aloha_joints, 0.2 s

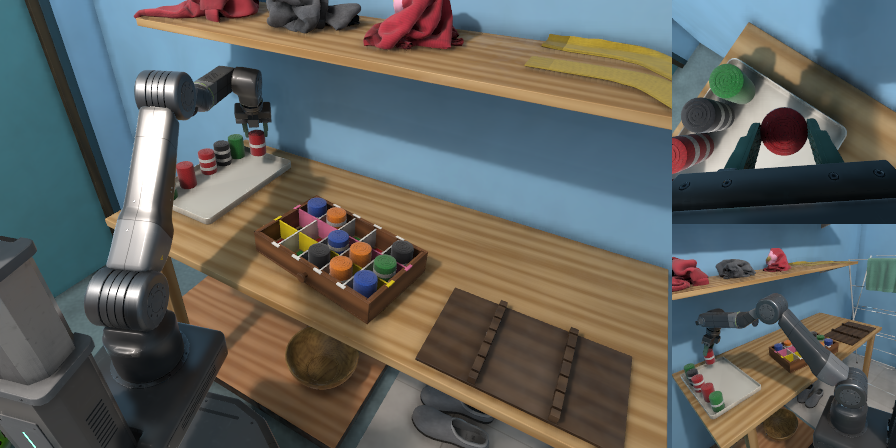R joints -6 54 41 7 61 -16, 824 38 130, 40 15 -90, 35 -94 0, 51. Torso joints 322. Base. Camera -441 -540 768, 78 19 -60, 24 -97 1
[-0.105, 0.936, 0.718, 0.119, 1.060, -0.284, 0.46, 0.322, 0.000, 0.000, 0.000]

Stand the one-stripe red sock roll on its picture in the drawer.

[-0.048, 0.843, 0.820, 0.145, 1.064, -0.349, 0.32, 0.322, 0.000, 0.000, 0.000]
